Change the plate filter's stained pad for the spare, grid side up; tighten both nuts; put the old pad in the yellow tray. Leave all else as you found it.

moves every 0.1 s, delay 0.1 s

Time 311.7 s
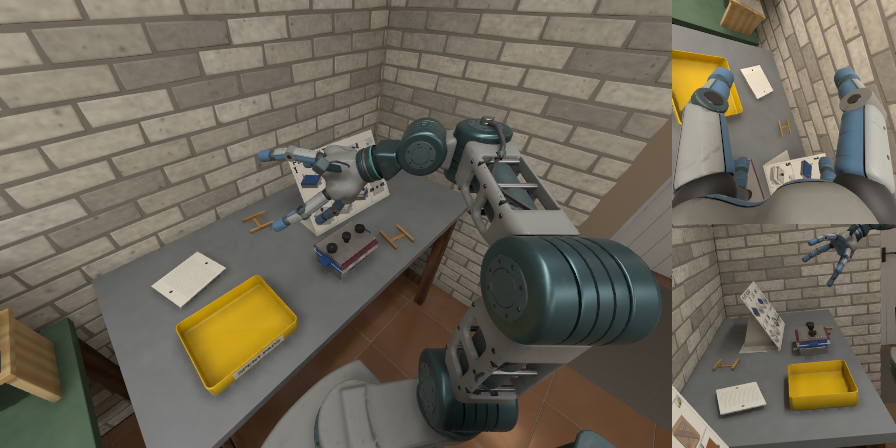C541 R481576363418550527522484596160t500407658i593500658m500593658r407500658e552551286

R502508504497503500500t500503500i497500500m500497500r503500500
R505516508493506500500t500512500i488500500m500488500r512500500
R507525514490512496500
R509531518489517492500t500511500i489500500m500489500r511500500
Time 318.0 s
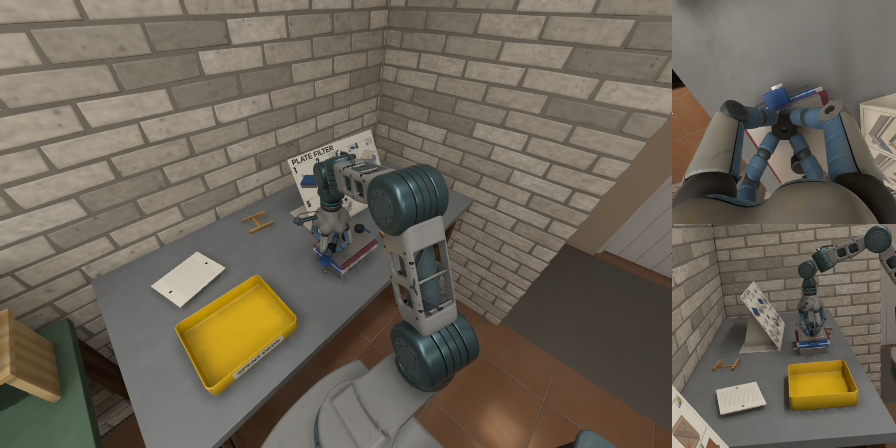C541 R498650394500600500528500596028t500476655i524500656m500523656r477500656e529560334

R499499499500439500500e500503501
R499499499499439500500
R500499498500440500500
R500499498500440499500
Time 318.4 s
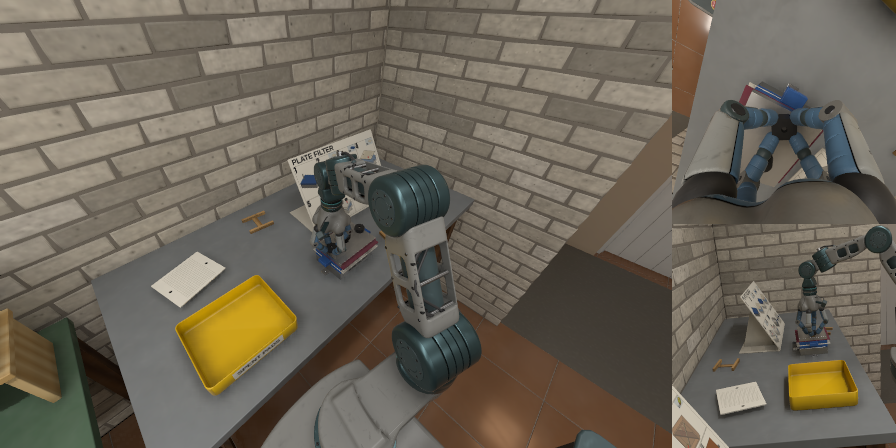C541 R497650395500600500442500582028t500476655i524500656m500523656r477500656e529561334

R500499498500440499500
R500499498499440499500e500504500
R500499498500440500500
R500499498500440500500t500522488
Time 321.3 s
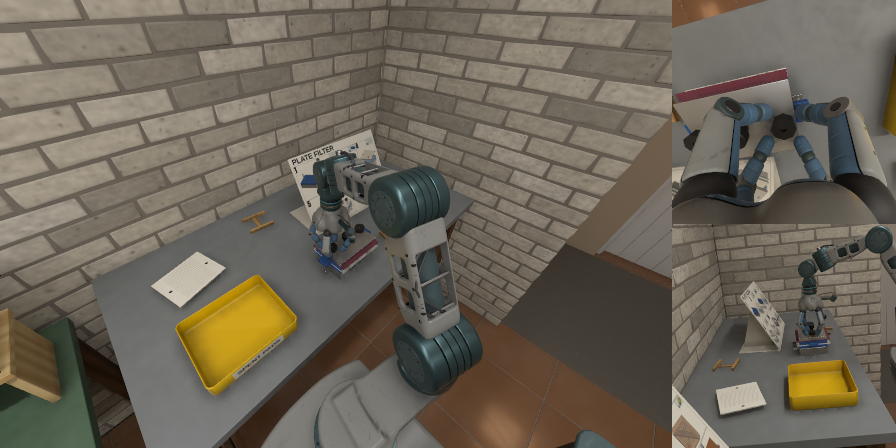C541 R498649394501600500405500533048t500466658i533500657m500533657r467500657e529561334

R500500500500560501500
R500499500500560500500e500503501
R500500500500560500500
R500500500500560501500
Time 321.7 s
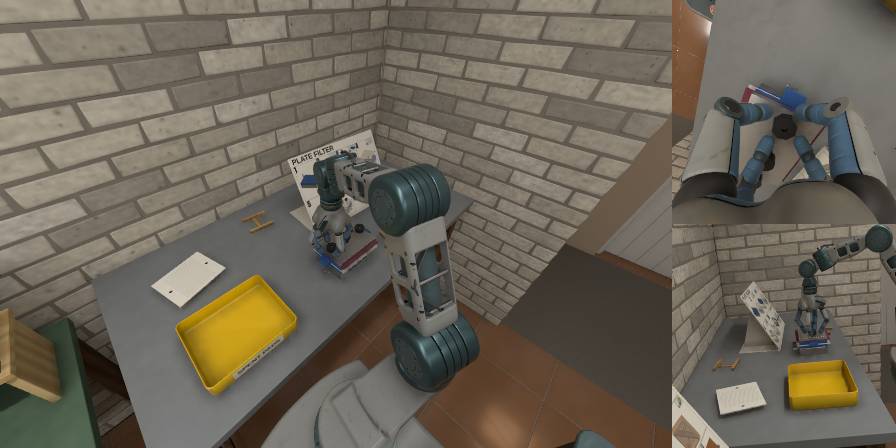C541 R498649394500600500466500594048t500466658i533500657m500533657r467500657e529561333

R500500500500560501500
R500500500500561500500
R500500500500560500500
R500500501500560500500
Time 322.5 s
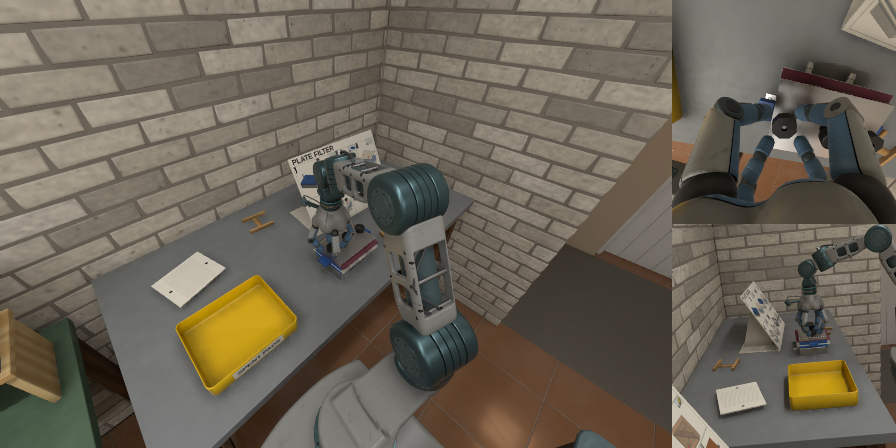C541 R498649394501600500599499512048t500466658i533500657m500533657r467500657e529560334

R500502500500547500500t500512500i489500500m500489500r511500500e500503501
R500500500500532500500i489500500m500489500r511500500
R501500499500517500500t500507497i489500496m500489496r511500496
Rt500515491i476500487m500477488r523500487
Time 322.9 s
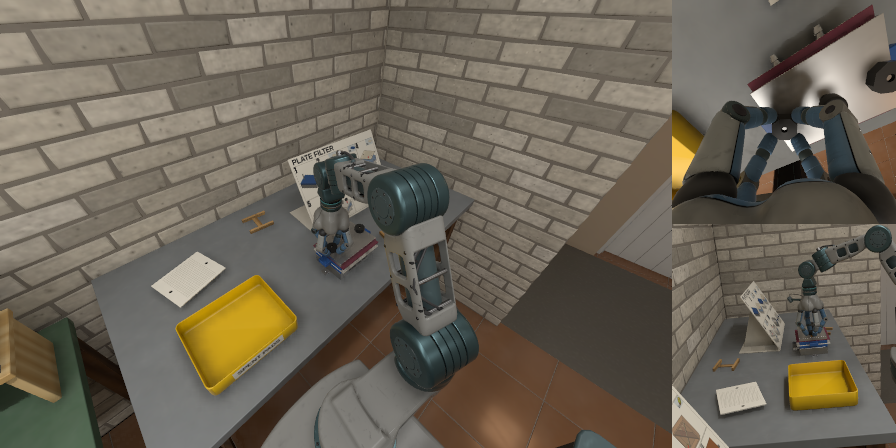C541 R497650394500600500584500446032t500475658i526500658m500526658r475500658e529560334

Rt500524485i464500476m500465477r535500477
R500499500t500519490i471500483m500473484r528500484
R500499500500496500500t500521489i467500480m500469481r531500481
R500498500500476500500i468500481m500470482
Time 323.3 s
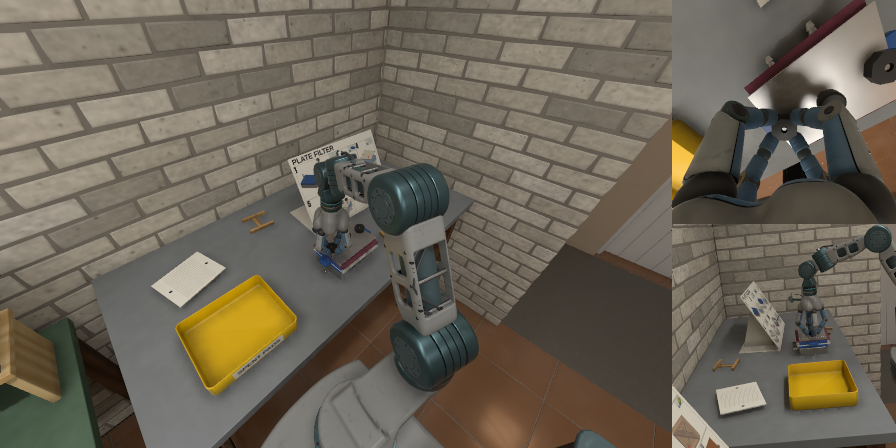C541 R497650394500600500581500441028t500476656i525500656m500524656r477500656e529560334

R500498500500455500500t500517492i473500485m500474486r526500486
R500498500500444500500t500518491i471500483m500473484r528500484
R500498500501442500500t500521489i467500480m500469481r531500481
R500498500500442500500t500524487i463500476m500465477r535500477
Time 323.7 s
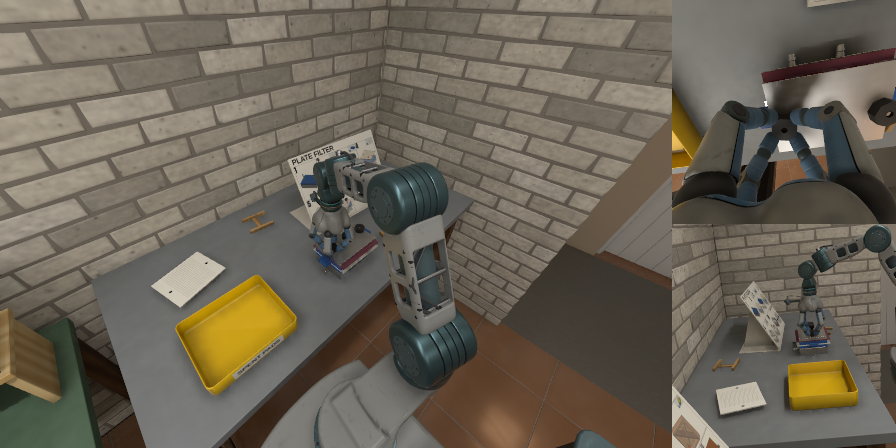C541 R497650394500600499600500493029t500476656i525500657m500524656r477500656e528560334

R500498500500442500500t500525486i462500474m500464476r537500475e502503498
R500498500500442500500
R500498499500442501500
R500498500499443500500
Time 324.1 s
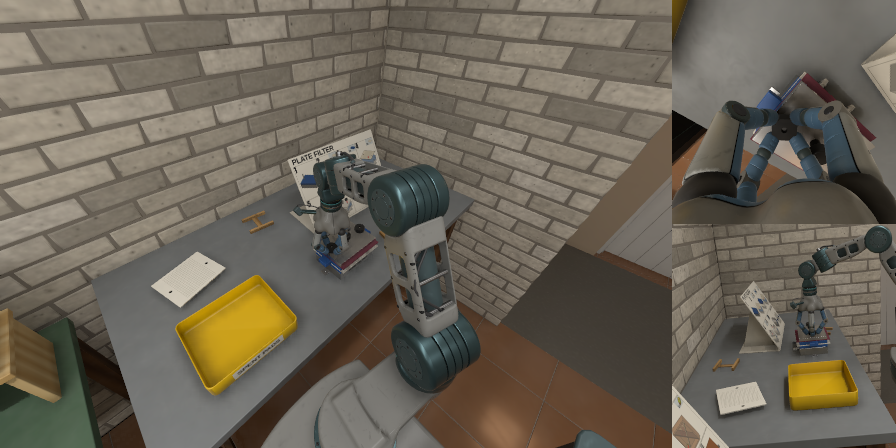C541 R498650394500600500570500571028t500476656i524500656m500524656r477500656e529560334

R500498499500443500500
R499498499500442500500
R499498499500442500500e501503499
R499498499500442500500
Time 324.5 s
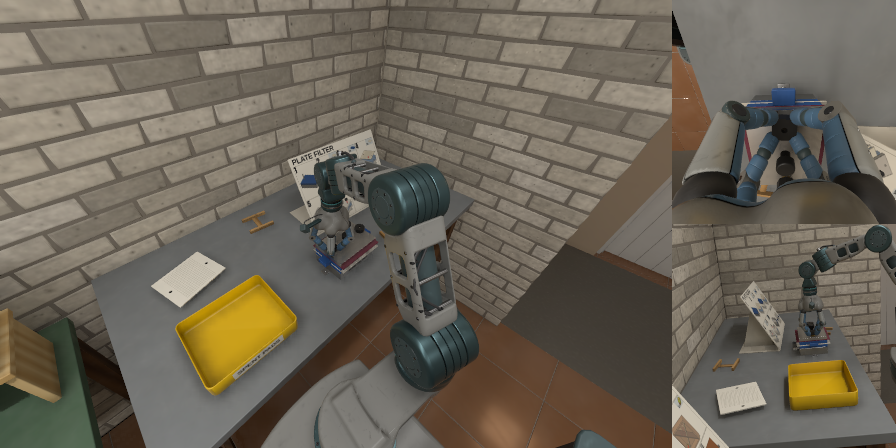C541 R498650394500600500492500600028t500476656i524500656m500524656r477500656e529560334

R500498499500442500500
R500498499500442499500
R500498498500442500500
R500498498500442500500
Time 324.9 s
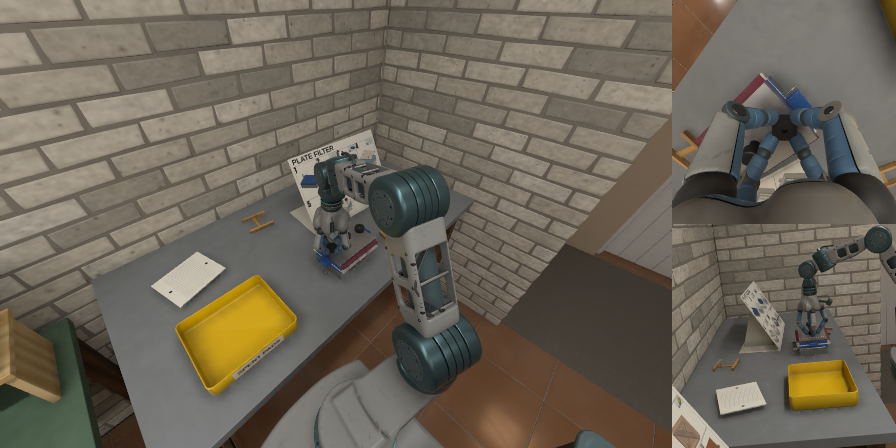C541 R498650394500600500419500559028t500476656i524500656m500524656r477500656e529561334

R500498498500442499500e500504499
R500498498500443499500
R500498498500443500500
R500498498500442500500
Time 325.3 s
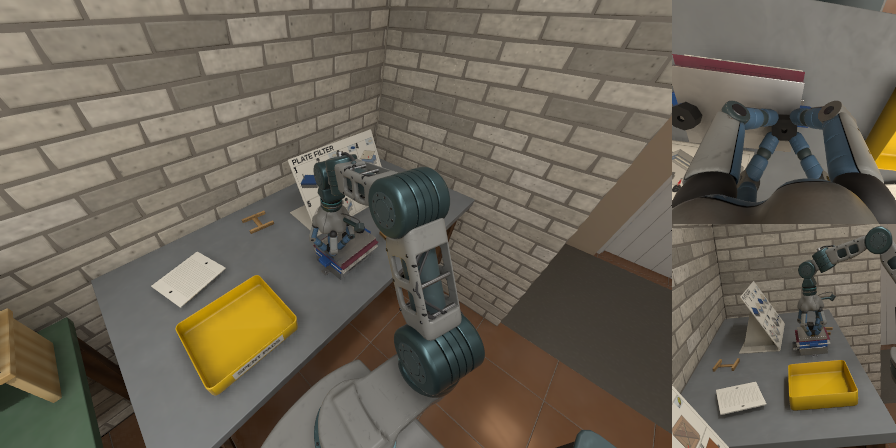C541 R497650394500600500403500478028t500476656i524500656m500524656r477500656e529561334

R500498498500442499500i462499474r536499475
R500498499500442499500i462499474r536499475
R501498499500442500500t500519491i470499482m501472483r529499483
R501498499500442500500t500506497i489500495m500490495r510500495e501502499
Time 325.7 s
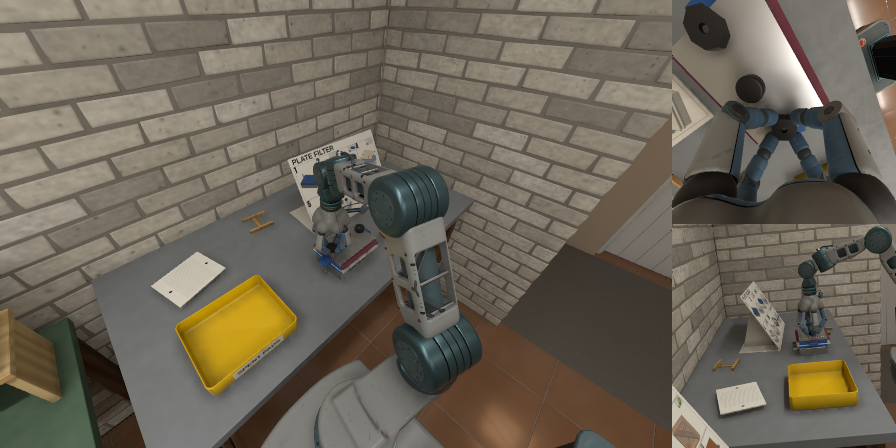C541 R497650394500600500454500411028t500476656i524500656m500524656r477500656e529561334

R501498499500447500500t500499500i501500500m500501500r499500500
R501498499500467500500t500497500i503500500m500503500r497500500
R500499499500488500500t500496500i505500500m500505500r495500500
Rt500493500i507500500m500507500r492500500
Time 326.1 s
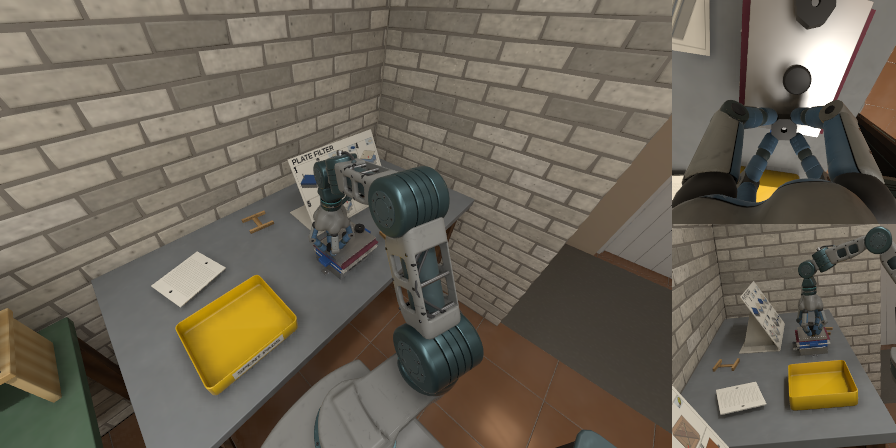C541 R497650394500600499523499403033t500474656i526500657m500526657r475500657e529561334

R500500500500500500500t500493501
Rt500496501m500504501
R500500500500504500500i502500501m500502501r498500501
R500498500500525500500
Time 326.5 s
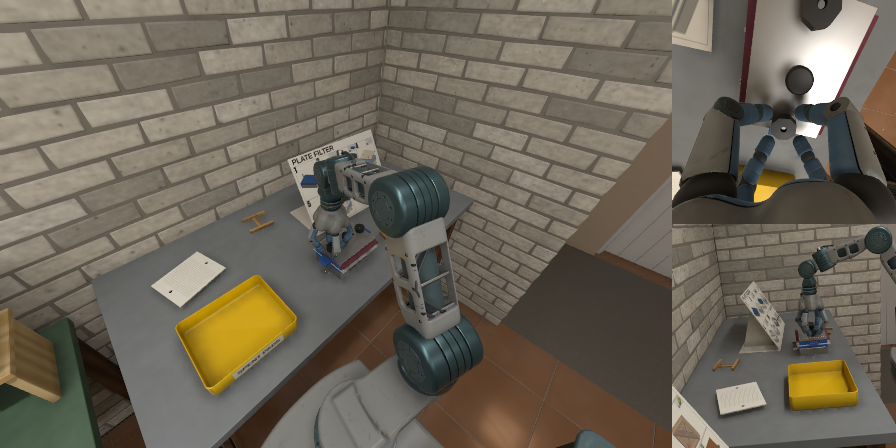C541 R497649394500600499525499403046t500467657i533500657m500532657r467500657e529561334

R500497500500547500500
R500498500500558500500e501501499
R500500500500560500500
R500500499500561500500
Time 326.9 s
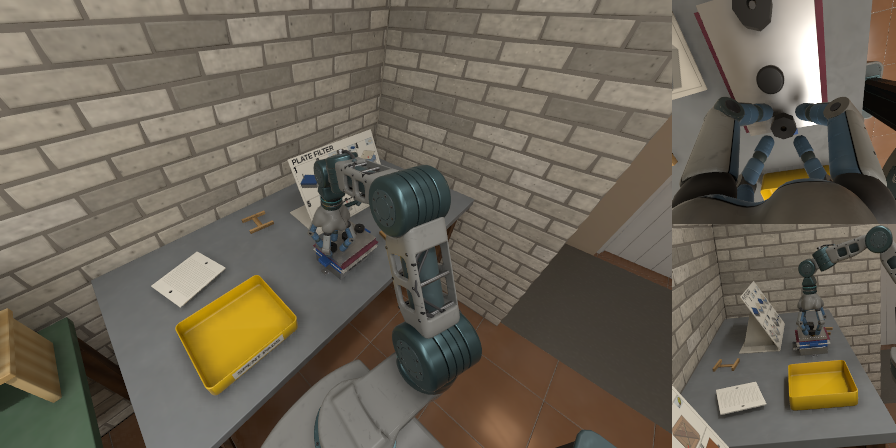C541 R497649394500600500468500405047t500467657i534500658m500533657r466500658e529561333

R500500500500560500500
R500500500500560500500
R500500500499560500500e500501501
R499500500499560500500
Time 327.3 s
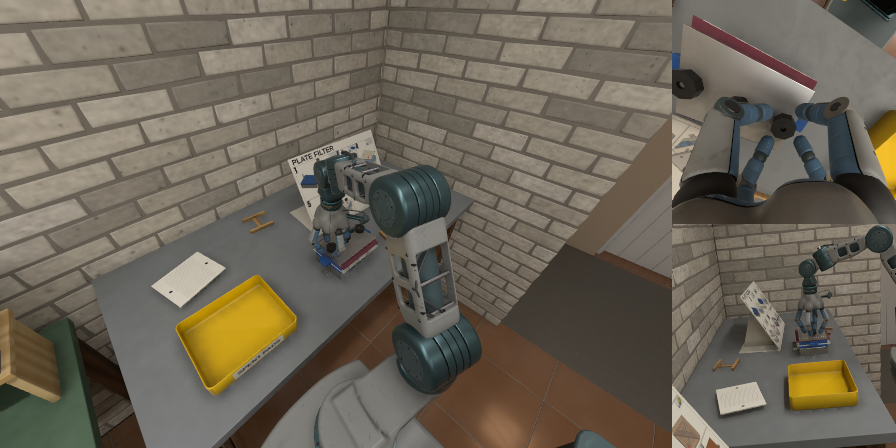C541 R498649394500600500406500467047t500467657i534500658m500533657r467500658e529560333

R500500500500560500500
R500500500500560500500
R500500500500560500500e501502499
R500500501500560500500
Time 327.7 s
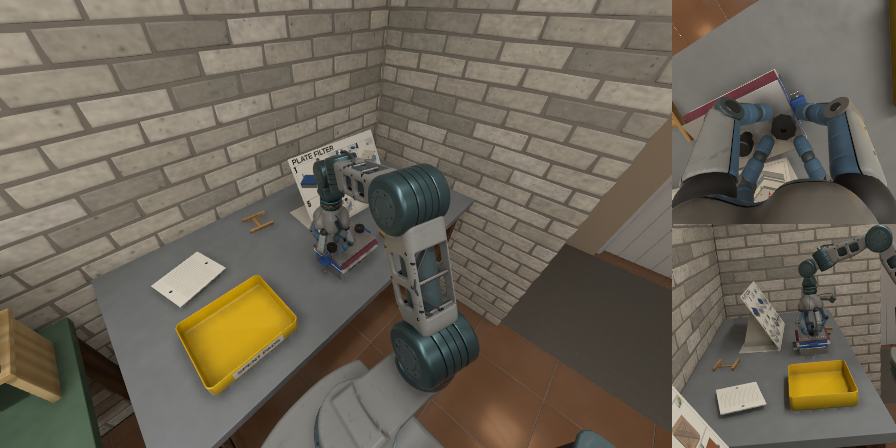C541 R497649394500600500415500553047t500467657i534500658m500533657r467500658e529560334

R501499500500560500500
R500500500500560501500
R500500500500560501500
R500499500500561500500e500500500
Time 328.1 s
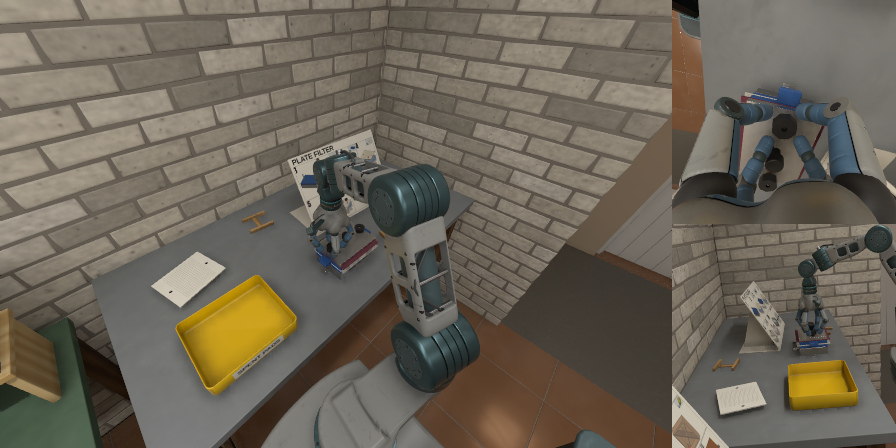C541 R498649394500600500488500599047t500467657i534500658m500533657r467500658e529560333

R500500500500560500500
R500500500500560500500
R500500500500560500500
R500500500500560500500e501502499
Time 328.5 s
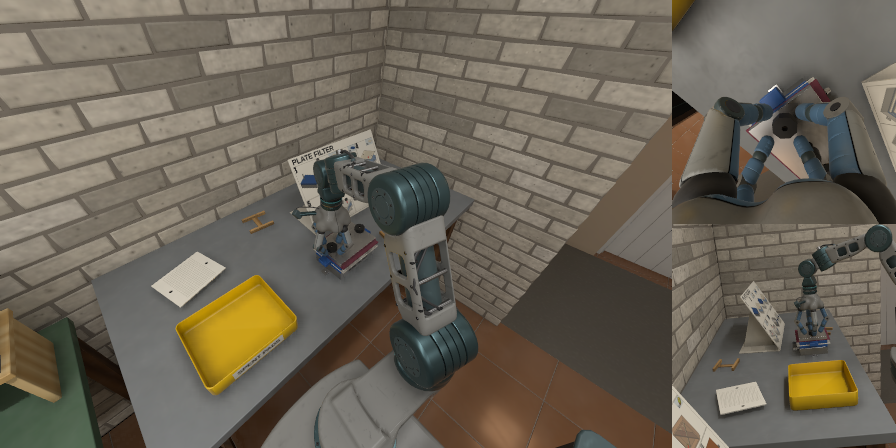C541 R498649394500600500570500571047t500467657i534500658m500533657r467500658e529560334

R500500500500560500500
R500501499500560500500
R499502500500558500500t500506500i493500500m500494500r507500500
R500502500500547500500t500504500i495500499m500496499r505500499
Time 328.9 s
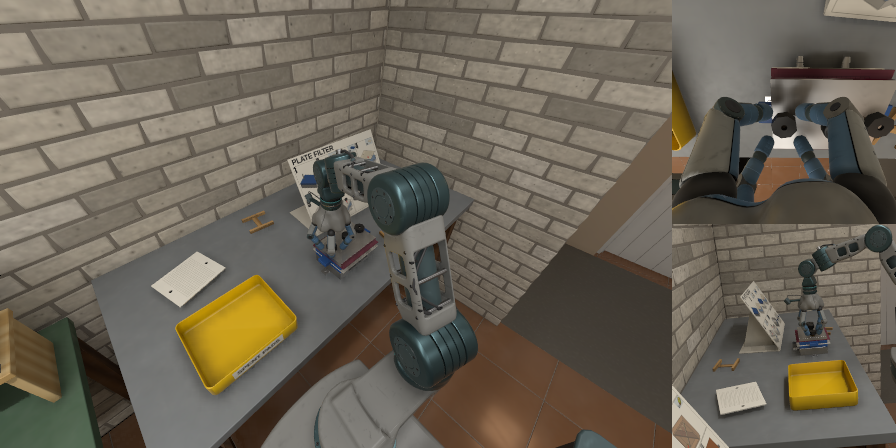C541 R497649394500600500599500490047t500467657i534500658m500533657r467500658e528560334

R501501500501532500500t500511496i482500493m500482493r518500493
R500500500501517500500t500505500i495500500m500495500r505500500
Rt500501501
Rt500505498i491500497m500493498r509500497
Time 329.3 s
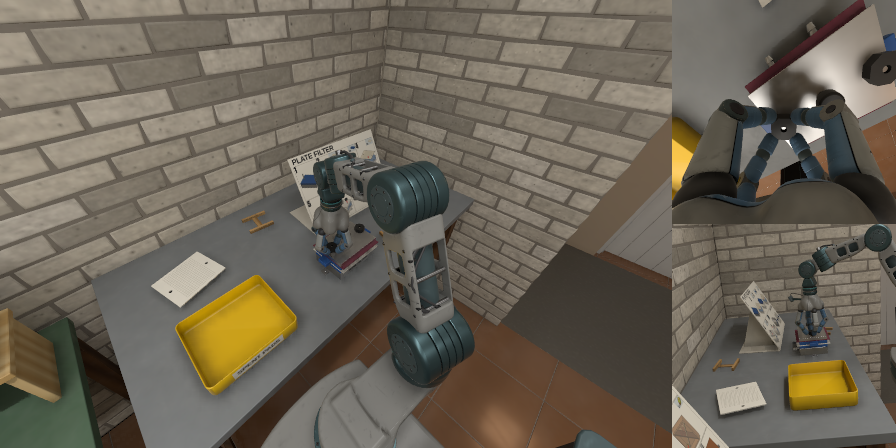C541 R498650394500600500581500442032t500474656i526500656m500524655r475500656e528559334

Rt500516492i474500486m500476487r525500486
R500501500499496500500t500525485i462500474m500463475r537500474
R500500500500476500500m500465476
R500499500500454500500r535500476e502503498
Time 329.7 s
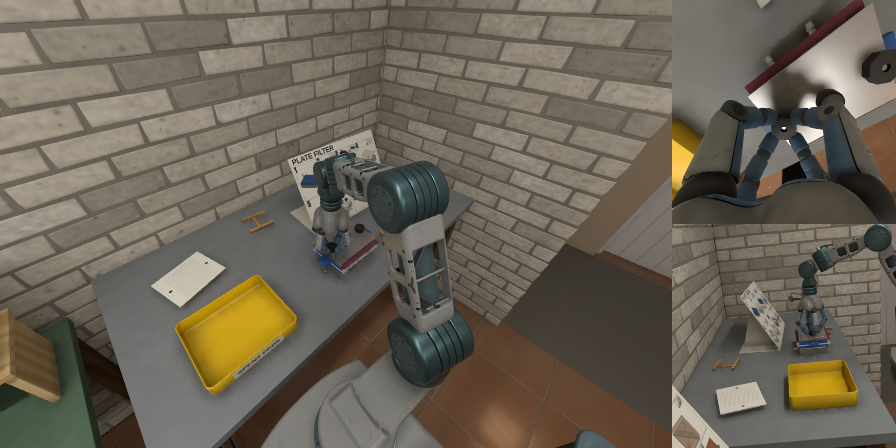C541 R498649394500600500582500443029t500475656i524500656m500523656r477500656e528559334

R500499500500444500500
R500499500500442500500
R500499500500442500500
R500499499500442500500
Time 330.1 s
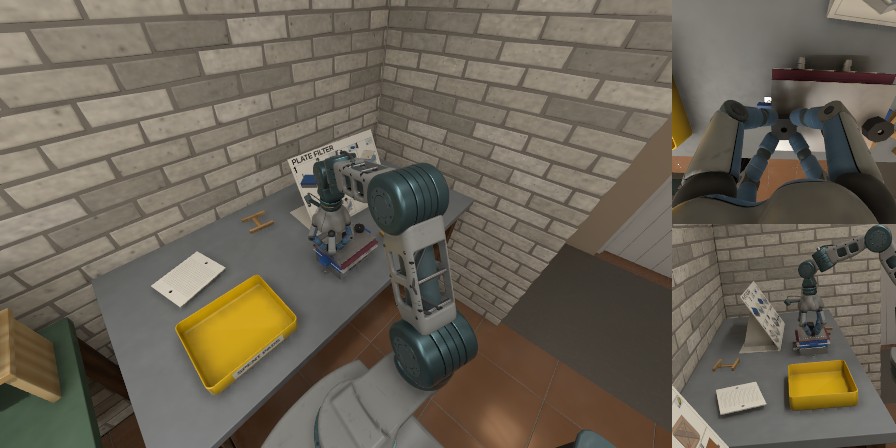C541 R498649394501600500599499515028t500476655i524500656m500523656r477500656e529560334

R499499499499442500500
R499499499499443500500e501503500
R499499499500442500500
R500499499500442500500
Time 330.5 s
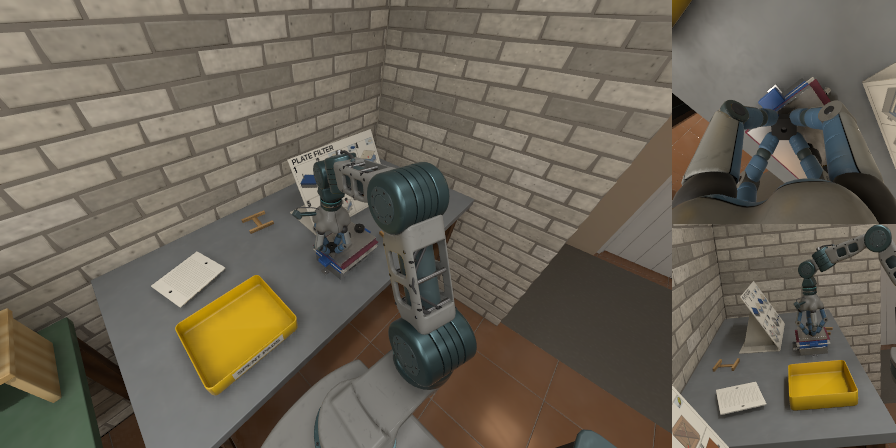C541 R498649394500600500554500584028t500476655i524500656m500523656r477500656e529560334

R500499499499442500500
R500499499499442500500
R500499498500442500500
R500499498500443500500t500522488e501502499
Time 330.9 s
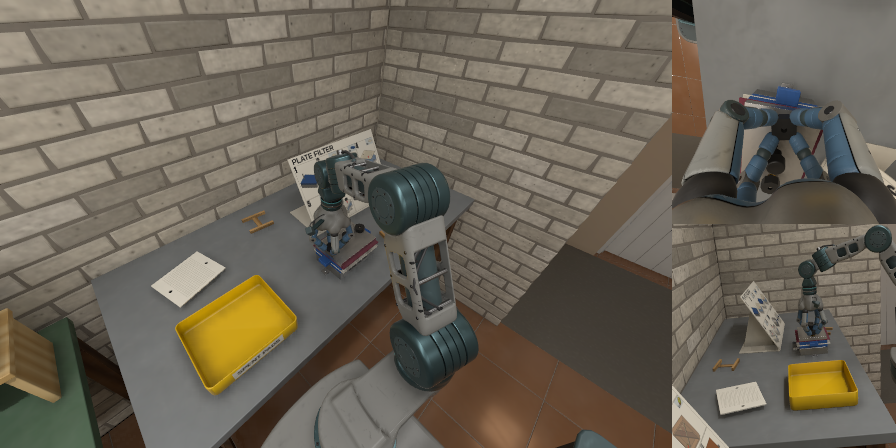C541 R498649394500600500471500596028t500476655i524500656m500523656r477500656e529560334

R500499498500443499500
R500499498500442499500
R500499498500442499500
R500499498500442500500e502503498
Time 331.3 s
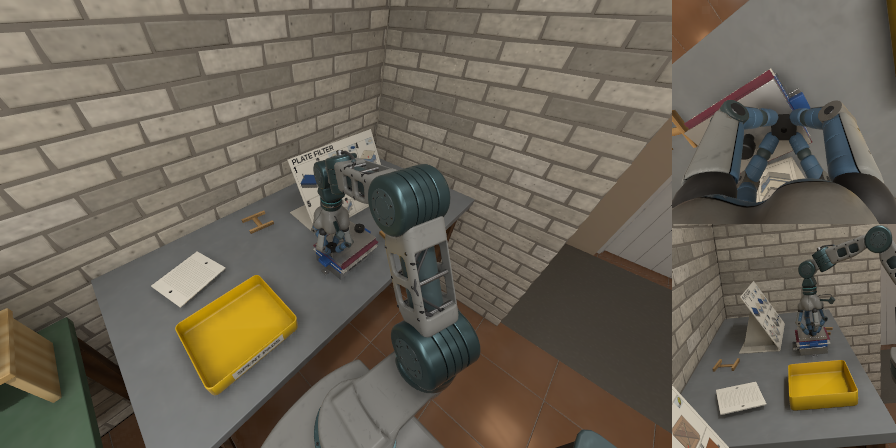C541 R497649394500600500409500541028t500476655i524500656m500523656r477500656e529560334

R500499499500442500500
R500499499500442499500
R500499499500443499500
R501499499500443500500
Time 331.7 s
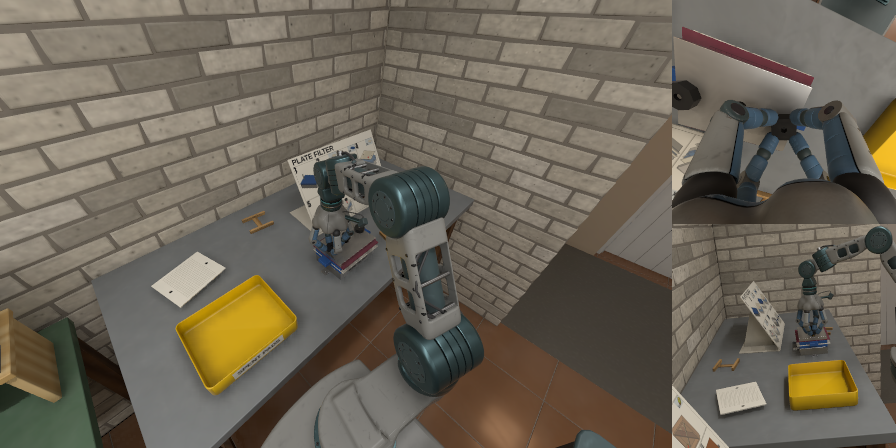C541 R497650394500600500410500457028t500476655i524500656m500523656r477500656e529561334

R501499499500442500500
R501499499500442500500t500517492i471500483m500473484r528500483e501502499
R501499499500442500500t500506498i490500496m500490496r510500496
R501499499501446500500t500499500i501500500m500501500r499500500
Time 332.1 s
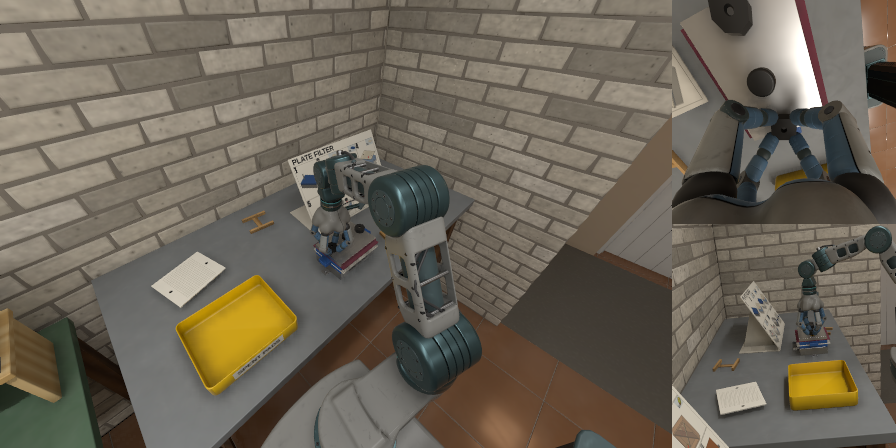C541 R498649394500600499474499404028t500476655i524500656m500523656r477500656e529561334

R500499500501466500500t500497500i503500500m500503500r497500500
R500499500500488500500t500496500i504500500m500504500r496500500
R500500500
hold
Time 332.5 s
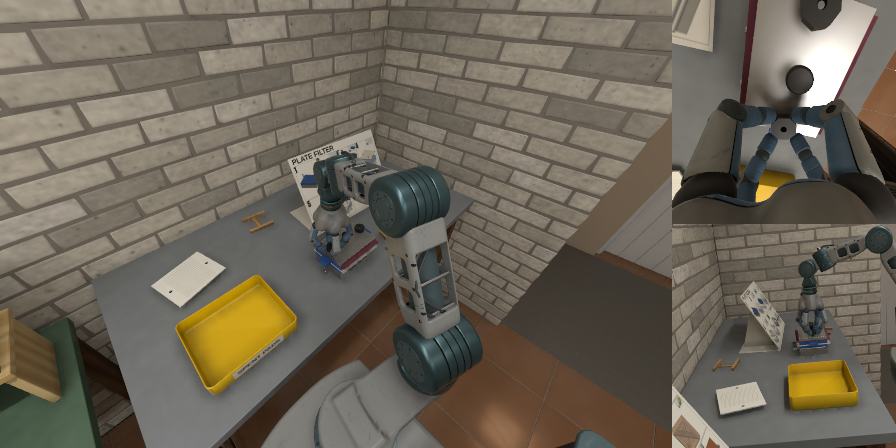C541 R497649394500600500525500403035t500472656i527500656m500526656r473500656e529561334

R500500500500504500500t500498500i503500500m500504500r496500500
R500498500500525500500t500497501i504500501m500504501r496500501
R500497500500548500500m500505501r496500501
R500498500500558500500t500498501i503500501r497500501e501501499
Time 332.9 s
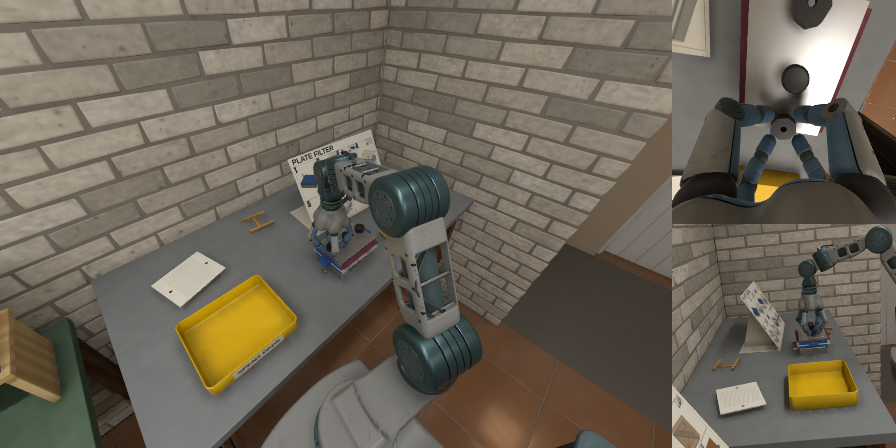C541 R497649394500600500510500401041t500469656i530500657m500530656r470500657e529561334

R500500500500560500500
R500500499500560500500t500499500
R499500500500560500500
R500500500500560500500e500502500
